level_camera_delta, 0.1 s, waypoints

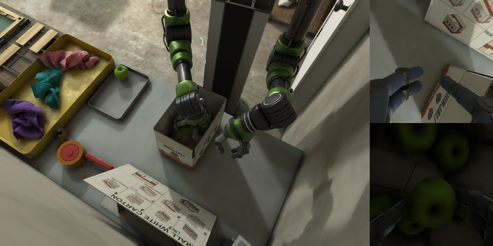R 2 960 450, -33 93 14, -94 -33 -4, 59, tips 0 -38 145, 12 39 147, -12 37 147. L 138 811 287, -18 95 -24, -98 -14 15, 23, tips 0 21 145, 12 -20 147, -12 -20 147. Base. Camera 1062, -1 90 44, 100 1 0

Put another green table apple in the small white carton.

R496539501513503501486t500509499i500492499m500493499 L500500500500500500501t500500500i500500499m500500500 B500500500
